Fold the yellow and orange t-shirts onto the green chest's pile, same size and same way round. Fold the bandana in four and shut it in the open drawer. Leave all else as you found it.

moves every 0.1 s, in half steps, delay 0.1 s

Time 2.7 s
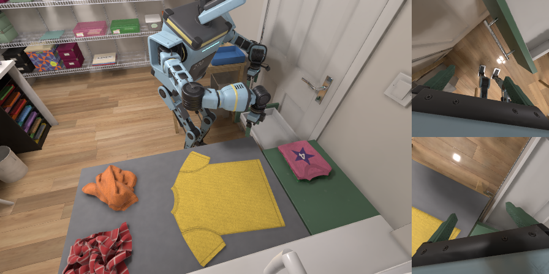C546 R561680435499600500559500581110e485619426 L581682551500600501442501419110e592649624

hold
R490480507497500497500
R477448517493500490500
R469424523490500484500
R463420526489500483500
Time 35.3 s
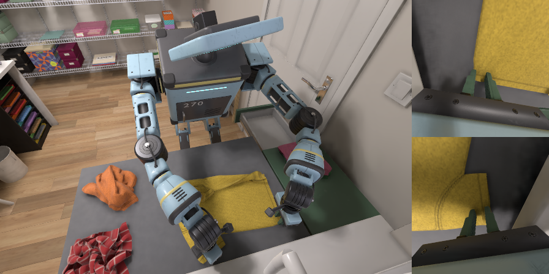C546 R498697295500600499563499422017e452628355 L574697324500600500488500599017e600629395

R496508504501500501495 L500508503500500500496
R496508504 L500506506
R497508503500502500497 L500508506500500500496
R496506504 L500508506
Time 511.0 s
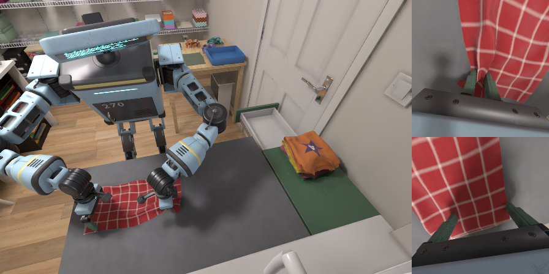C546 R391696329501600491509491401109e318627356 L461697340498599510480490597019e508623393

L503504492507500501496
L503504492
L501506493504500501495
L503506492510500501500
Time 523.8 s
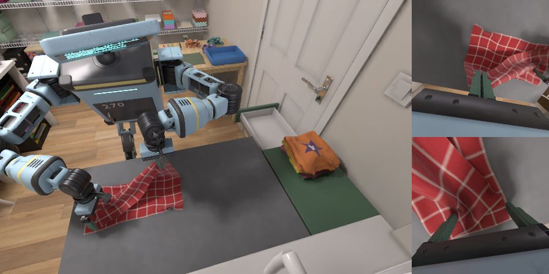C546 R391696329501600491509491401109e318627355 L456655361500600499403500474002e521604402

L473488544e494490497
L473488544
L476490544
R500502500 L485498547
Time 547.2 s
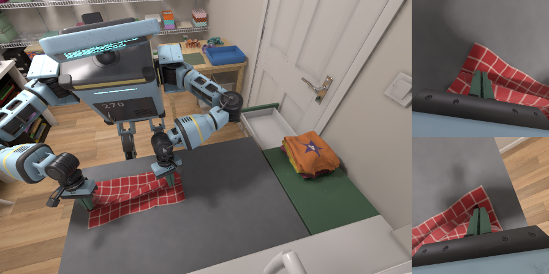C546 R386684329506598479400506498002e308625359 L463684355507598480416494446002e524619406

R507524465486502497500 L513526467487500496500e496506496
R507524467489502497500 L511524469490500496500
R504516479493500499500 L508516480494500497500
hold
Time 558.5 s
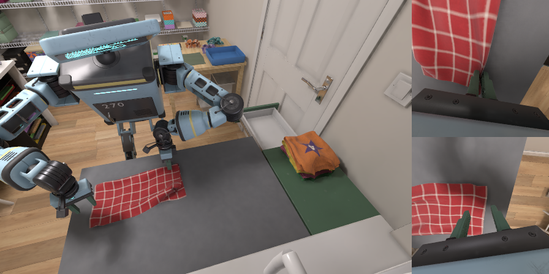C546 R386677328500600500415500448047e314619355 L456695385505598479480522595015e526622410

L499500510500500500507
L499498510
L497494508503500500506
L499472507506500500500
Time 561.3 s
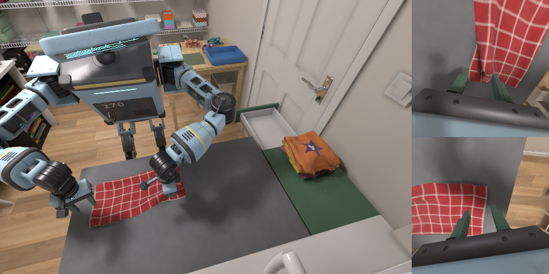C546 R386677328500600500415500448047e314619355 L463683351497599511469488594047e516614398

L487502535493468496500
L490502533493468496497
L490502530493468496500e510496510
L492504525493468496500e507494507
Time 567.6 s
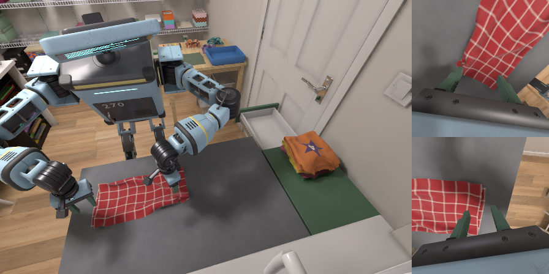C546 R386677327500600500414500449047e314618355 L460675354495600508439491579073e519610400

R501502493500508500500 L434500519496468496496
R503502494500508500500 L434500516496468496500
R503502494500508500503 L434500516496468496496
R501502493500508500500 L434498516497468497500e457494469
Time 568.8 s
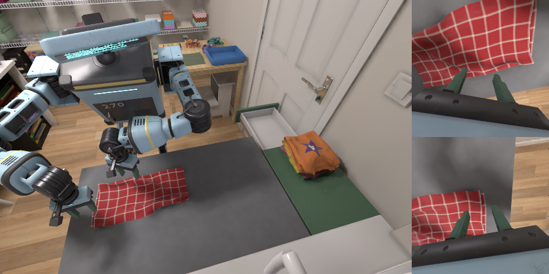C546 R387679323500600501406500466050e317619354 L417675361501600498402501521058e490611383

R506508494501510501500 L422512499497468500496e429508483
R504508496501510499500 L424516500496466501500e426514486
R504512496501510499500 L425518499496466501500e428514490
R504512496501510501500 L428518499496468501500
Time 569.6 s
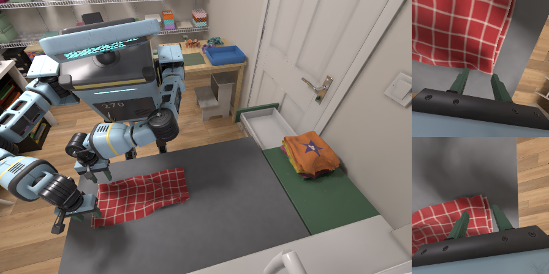C546 R390687322499600503402500479053e322624354 L385687360502600495402501479050e457620379

R501502499
hold
hold
R501532499 L496530487
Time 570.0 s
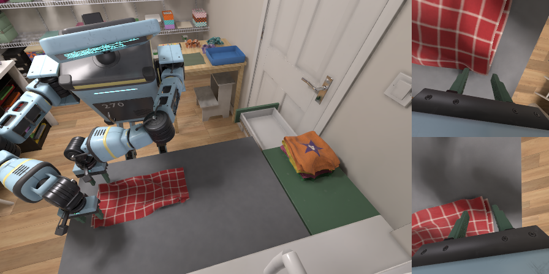C546 R390689322499600503402500479053e322624354 L384689360501600494402500479050e457620379

R501560499 L493556476
R500550500 L494546483e484520504
R500516497
hold
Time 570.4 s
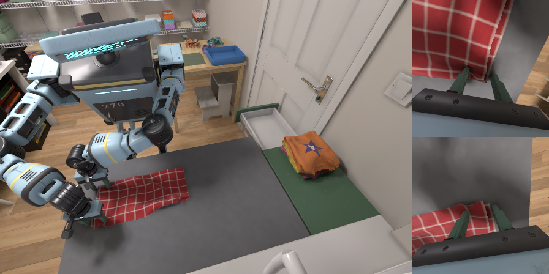C546 R390697321499600503402500479053e323628355 L383697357502600495402500479050e454624380

hold
hold
hold
R499502501 L500502500
L500504500
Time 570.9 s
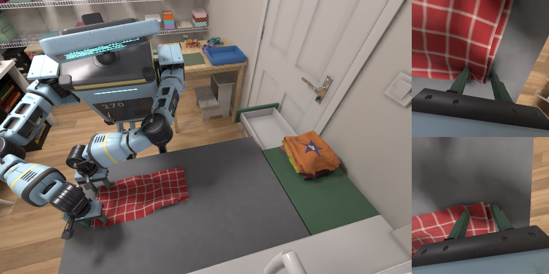C546 R390697321499600503402500479053e323628355 L382696357501600494402500479050e454624380

R500504500 L500506500
R501506499
R500506500 L500506500
R500506500
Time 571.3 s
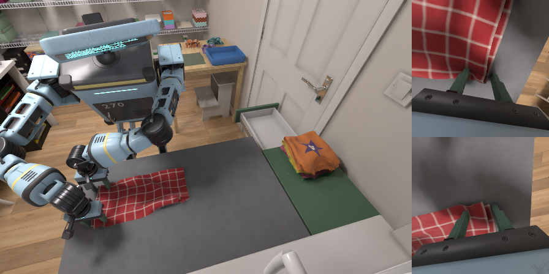C546 R390698321499600502402500479052e323629355 L382697357502600494402500479050e454624380

hold
L500504500
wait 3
R500504500 L501504499500500500500
R500504500501502501500 L501506499500500497500
hold
hold
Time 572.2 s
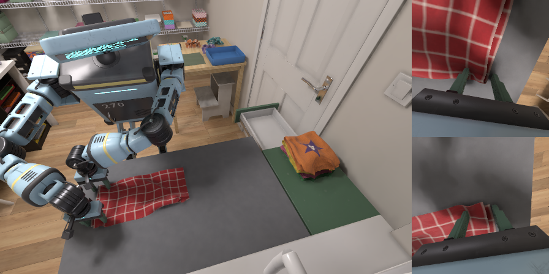C546 R390698321499600503402500479052e323629355 L383697357503600494402502480050e453624380

L500504500
R500506500
hold
hold
R500504500
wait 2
R500506500501500499500 L501504499501500499500
R500506500503500494500 L501506499503500494500
R500506500503500494500 L500506500501498493500
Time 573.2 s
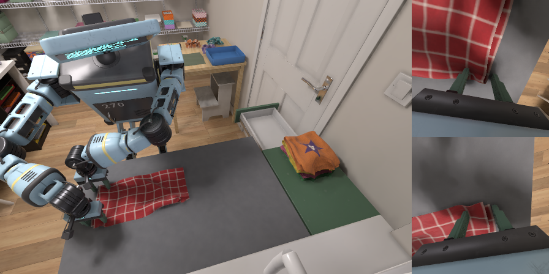C546 R390698321500600503402500479052e323629355 L383697357504600495402503480050e452624380

hold
L500506500
R500504500500500500500
L500504500501500499500
hold
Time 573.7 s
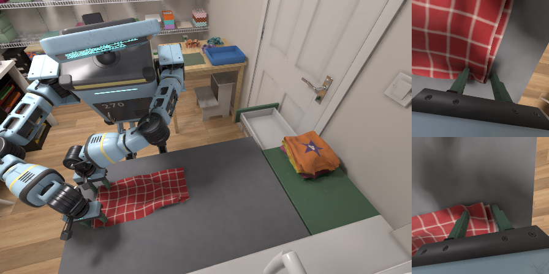C546 R390698321503600504402503479052e322629355 L383697357506600495402505479050e451624380

R500506500
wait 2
L500506500500500500500
hold
L500506500499500501500
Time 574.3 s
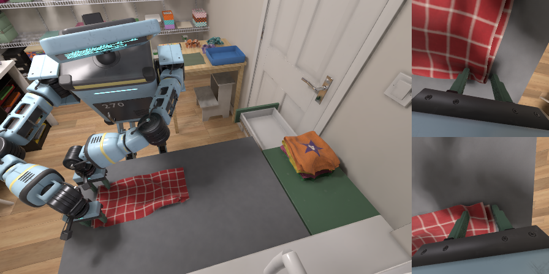C546 R390698321503600504402503479052e322629355 L383697357506600495402505479050e451624380

hold
R503506500500500500494 L501506499500500500494
L503504500
R507506501500500500490 L507504501500500497494
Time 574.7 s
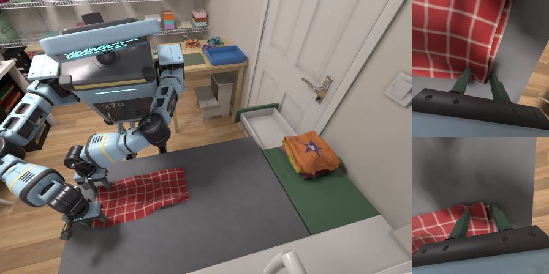C546 R390698321503600504402504479047e322629355 L382697357505600495402504479045e452624380

R506506503500500500500 L510506501
R506506503501500499494 L510506501501500499490
R507506501 L510506501503500497490
R507506501500500500494 L510506501500500497497
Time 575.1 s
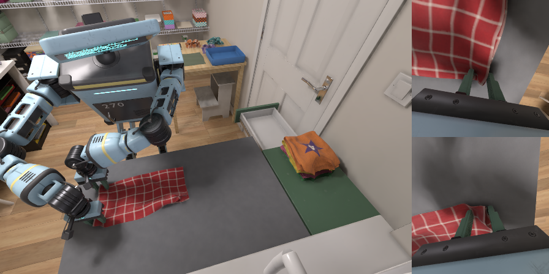C546 R391698322504600504402505480034e322629355 L384697357506600495402505479030e452624380

R507506501 L510506501500500497500
R506506503501500501494 L510506501501500499492
R507506501 L510506501
R506506503501500499495 L508504500500500497495
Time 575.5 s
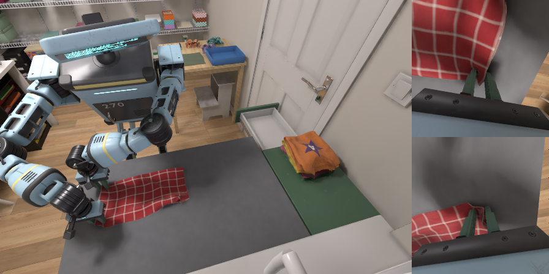C546 R393698322504600504402504479022e323630355 L385697358506600495402505479020e453624380

R506506503 L510506501
R506506503500500500494 L507506501501500499494
R508508503 L510506501501500499500
R506506503501500501496 L510504501501500499494
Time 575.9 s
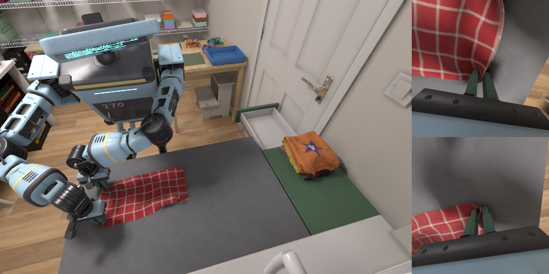C546 R394698322505600503402505479011e324630355 L386697358507600495402506480012e454624380

R506506503501500499500 L510504501
R508506503 L508506500500500497495
R508506503 L508506500500500497495
R508506503 L508504500
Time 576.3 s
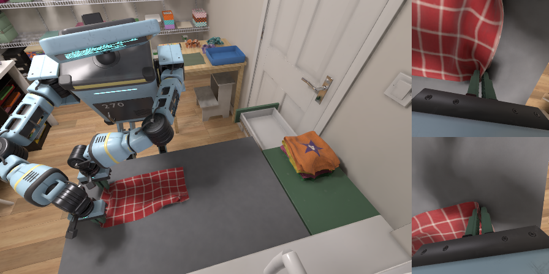C546 R395698322505600504402506480006e324630355 L387697358508600495402507480007e455624380

hold
L506506500
hold
hold
R508484503501500504500 L511484503499500504500
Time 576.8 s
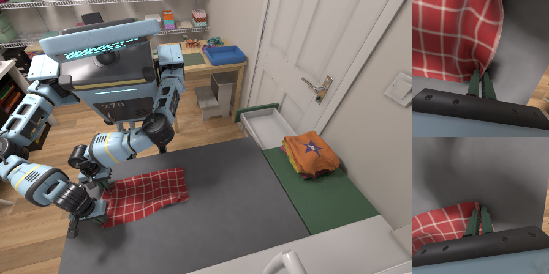C546 R395698322505600504402506480006e325630355 L387697358508600495402507480007e455624379

R517462506500500508500 L518462504499498510500
R523450506499500510495 L521450504499498513500
R524450507497498511500 L524450507499500513500
R525452506499500513500 L525452508499500513500
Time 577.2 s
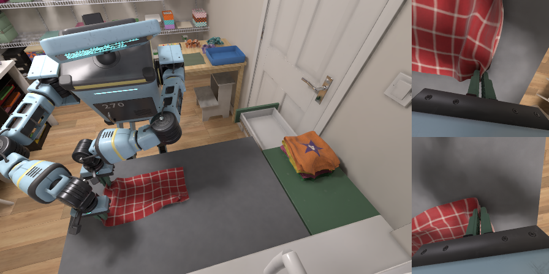C546 R400688324498600503402499479003e330625353 L392688359500600494402499479007e466620379

R530454507499500513500 L528454508499500513500e559474503
R531456508499500513500 L533458510499500513500
R533460510497500514500 L535458510497500511500
R537462511497500514500 L537462511497500511500
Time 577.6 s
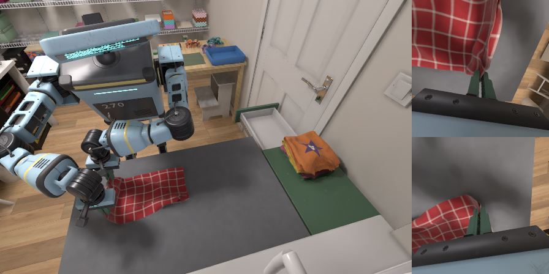C546 R406679325489599501403489479003e340619352 L399678361491599492403489479007e479615380

R537466511497500511500 L535466510497500511500
R523480506499500507500 L524480507499500507500
R507494501
hold
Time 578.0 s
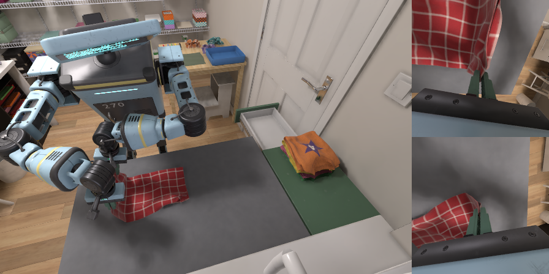C546 R412674327483598500404483479003e348616352 L404673363485598490404483480007e487614382

hold
hold
hold
B500502500
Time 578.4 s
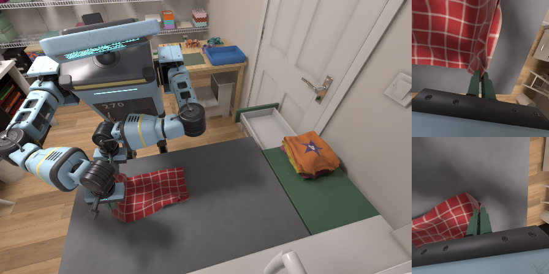C546 R411674327483599500404483479003e348616352 L404673363485598490404483480007e487614382

B500505500
B500511500
B500517500
B500523500
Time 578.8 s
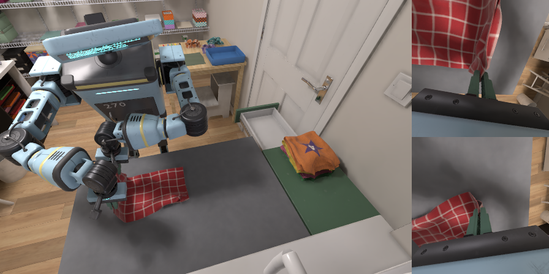C546 R414674327483599500404484479003e350616352 L406673363485598490403484480007e489614382

B499527500
B499531500
B500533500
B500535500
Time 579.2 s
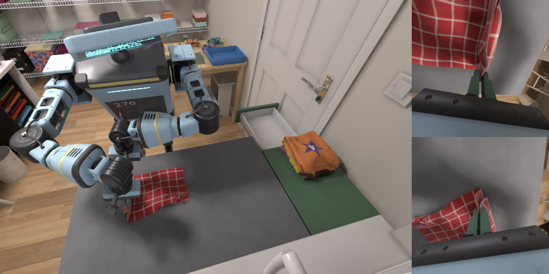C546 R426674330483599500404483479003e361616355 L418673366485598490403484480007e500614385

B499536500
B499536500
B500534500
B500532500
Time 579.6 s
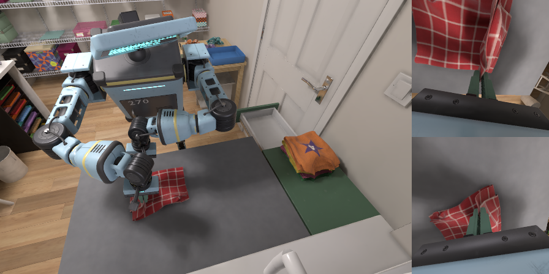C546 R441674334483599500404483479003e376616358 L434673370485598490404483480007e515614389

B500529500
B499525500
B499520501
B500515500
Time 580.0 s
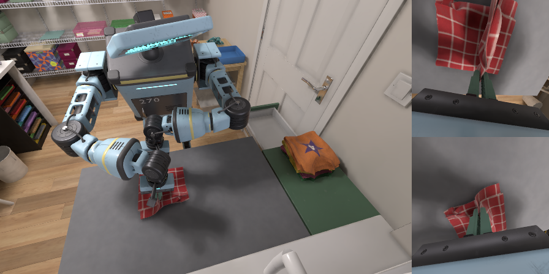C546 R453674337483599500404483479003e388616361 L446673373485598490404483480007e528614391

B500509500
hold
hold
hold
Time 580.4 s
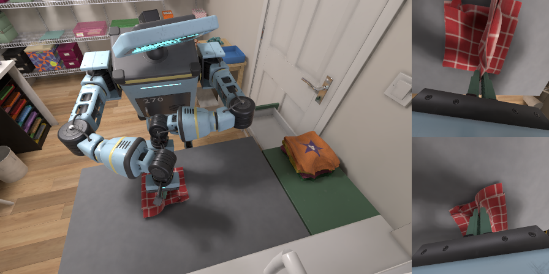C546 R456674337483599500404483479003e393616362 L449673373485598490404483480007e532614393

hold
hold
hold
hold
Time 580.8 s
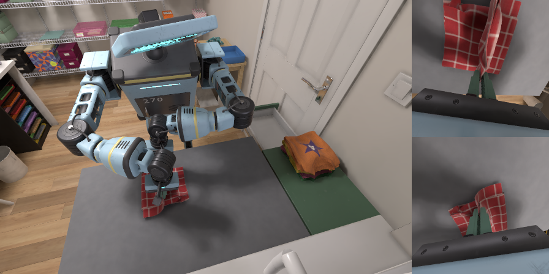C546 R456674337483599500404483479003e392616362 L448673373485598490404483480007e532614393

R513514507499500507500 L513514504499500507500
R526528511497500514500 L527528510497500517500
R534534514496500518500 L534534514497500520500
R531534511494500517500 L531534514497500520500
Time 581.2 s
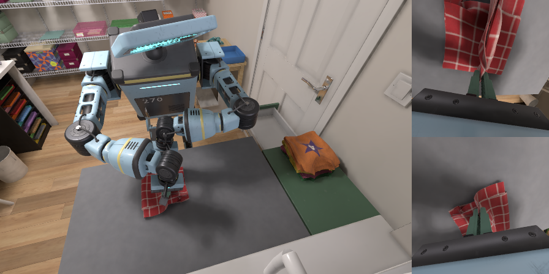C546 R460678339477597499405477480003e398618363 L452677375478597489405476480007e537617395

R528536511494500517500 L527536513496500521500
R526538511496500516500 L526536511496500521500
R526540511496500518500 L526538511497500520500
R524538510496500518500 L524538510497500520500
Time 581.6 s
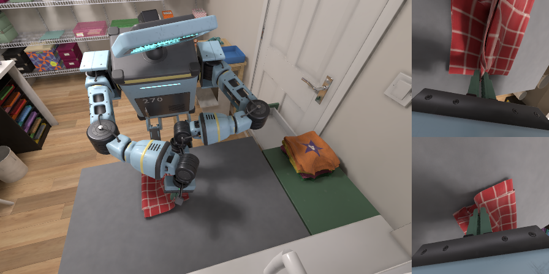C546 R466686341465593496408465481003e411621367 L458685377463592486410461481007e551626403

R523540508496500518500 L523540511494500520500e547532546
R518538507496500516500 L518538510494500520500e538528544
R511524506497500511500 L511524506
hold
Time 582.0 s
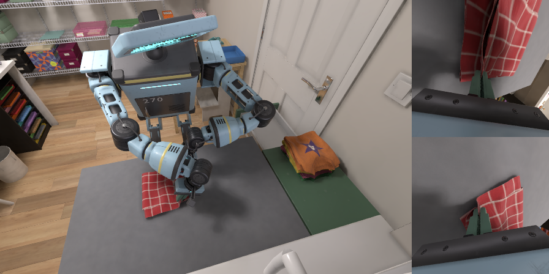C546 R470694343453588493414453482003e426626375 L463693380451586483416449482003e560633413

L500500500500500500500
hold
hold
R508500503500498494500 L507500501501500496500
